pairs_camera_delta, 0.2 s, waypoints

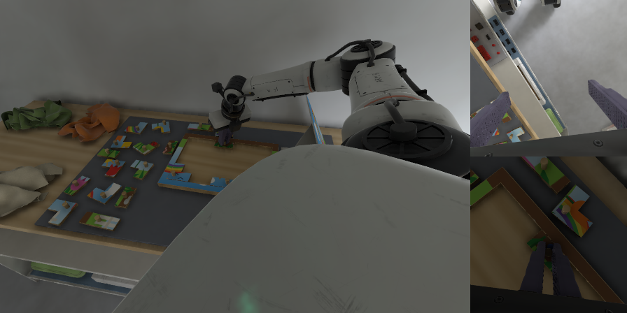R -41 -60 817, -18 45 87, 87 -35 36, 12. L -351 165 219, 0 72 70, -51 60 -62, 128. Base. Head -60 44. Camera 572, 0 -72 -70

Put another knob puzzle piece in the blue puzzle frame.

R: position x=+0 y=+0 z=+0 grip=+15 | base forward=+0 left=+0 turn_left=+0.0
